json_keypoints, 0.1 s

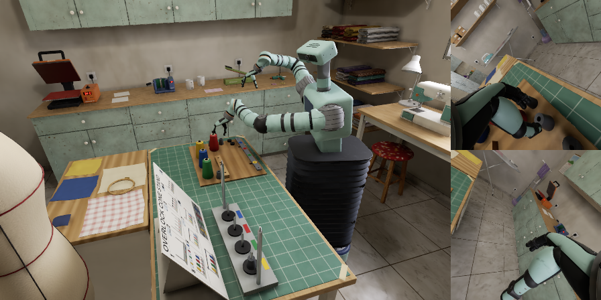R 400 -400 1141, 0 0 -100, 91 -42 0, 81, tips 13 -10 103, 18 89 104, 3 90 105. L 591 -106 934, 1 0 -100, -98 -20 -1, 38, tips 13 -14 105, 20 -64 105, 5 -65 106. Base. Camera 488 1316 1607, 5 -88 -48, -100 -3 -4
{"right": {"points": [400.0, -399.7, 1261.2, 354.1, -379.0, 1141.2, 445.4, -421.4, 1141.2], "thumb": [12.6, -10.3, 103.3], "index": [17.8, 89.0, 104.3], "middle": [3.4, 89.6, 105.3]}, "left": {"points": [590.4, -105.9, 1053.8, 562.9, -111.5, 933.7, 619.3, -100.2, 934.0], "thumb": [12.8, -14.2, 104.5], "index": [20.4, -64.1, 105.4], "middle": [5.2, -64.6, 105.6]}, "base": [0.0, 0.0, 0.000]}

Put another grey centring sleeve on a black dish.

{"right": {"points": [400.1, -399.5, 1261.2, 354.2, -378.8, 1141.2, 445.4, -421.2, 1141.2]}, "left": {"points": [587.9, -103.0, 1037.4, 560.3, -108.5, 917.2, 616.8, -97.2, 917.5], "thumb": [12.7, -14.0, 104.5], "index": [20.3, -64.2, 105.4]}, "base": [-0.1, -0.1, 0.000]}
